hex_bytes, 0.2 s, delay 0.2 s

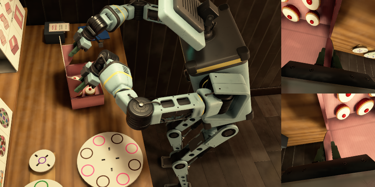R -278 1039 1181, -66 72 -20, 30 1 -95, 20. L -214 1040 948, -67 72 -15, 23 1 -97, 20. Base. Camera 2092, 5 74 67, 100 -7 0

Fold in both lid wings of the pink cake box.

83C8397CE8627FE873E7E8367BD7D17997FE791E84800800800
